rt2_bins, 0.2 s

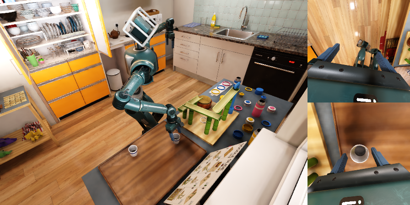R 249 -511 71, 19 -16 -97, -67 -75 -1, 73. L 302 359 388, 1 0 -100, 34 -94 1, 110. Base. Camera 131 -1189 896, -2 79 -62, 100 -3 -6

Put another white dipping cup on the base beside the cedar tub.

0 128 128 116 128 128 128 86 128 128 128 128 128 128 0 128 128 128
